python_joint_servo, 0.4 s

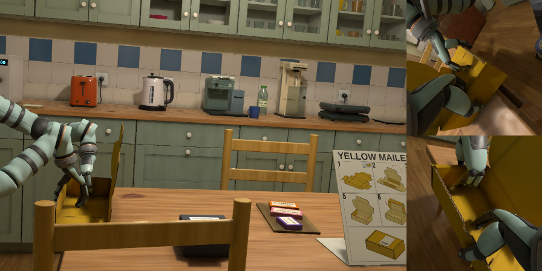R joints 51 13 -26 99 76 -136 77, 500 -48 26, -32 -11 -94, 88 33 -33, 54, tips 13 8 104, 18 74 105, 4 75 105. L joints 60 42 -44 94 94 -79 -16, 547 87 25, 19 10 -98, -7 99 9, 3, tips 13 -30 104, 15 -46 104, 4 -46 103. Torso joints 157. Base. Camera 738 -1514 460, 11 98 -14, 99 -10 8
right.servo_j([0.894, 0.235, -0.455, 1.735, 1.327, -2.368, 1.337])
right.gripper.move(0.054)
right.move_thumb(0.013, 0.008, 0.104)
right.move_index(0.018, 0.074, 0.105)
right.move_middle(0.004, 0.075, 0.105)
left.servo_j([1.056, 0.732, -0.765, 1.647, 1.642, -1.387, -0.285])
left.gripper.move(0.003)
left.move_thumb(0.013, -0.030, 0.104)
left.move_index(0.015, -0.046, 0.104)
left.move_middle(0.004, -0.046, 0.103)
torso.move(0.157)
base.move(0.000, 0.000, 0.000)

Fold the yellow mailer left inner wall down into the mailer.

right.servo_j([0.892, 0.233, -0.463, 1.707, 1.346, -2.388, 1.342])
right.gripper.move(0.053)
right.move_thumb(0.012, 0.009, 0.104)
right.move_index(0.018, 0.076, 0.106)
right.move_middle(0.004, 0.076, 0.105)
left.servo_j([1.034, 0.737, -0.744, 1.641, 1.660, -1.361, -0.327])
left.gripper.move(0.005)
left.move_thumb(0.014, -0.029, 0.104)
left.move_index(0.019, -0.046, 0.104)
left.move_middle(0.004, -0.047, 0.104)
torso.move(0.156)
